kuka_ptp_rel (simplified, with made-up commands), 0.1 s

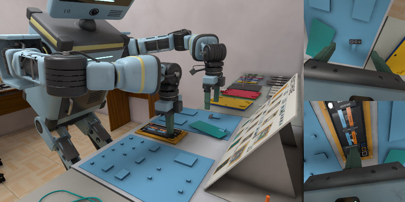R joints 120 12 -96 85 87 -83 74, 525 -2 777, 2 1 -100, -1 100 1, 0. L joints 132 36 -106 83 -82 80 -135, 596 230 822, 0 0 -100, 0 100 0, 100. Torso joints 310. Base. Camera 855 -557 1098, -56 77 -31, 82 58 -5

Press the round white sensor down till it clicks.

R: PTP_REL {A1 0.66, A2 0.04, A3 0.57, A4 0.32, A5 0.50, A6 -0.75, A7 0.17}
L: PTP_REL {A1 0.09, A2 0.09, A3 0.00, A4 0.25, A5 -0.03, A6 0.01, A7 0.16}
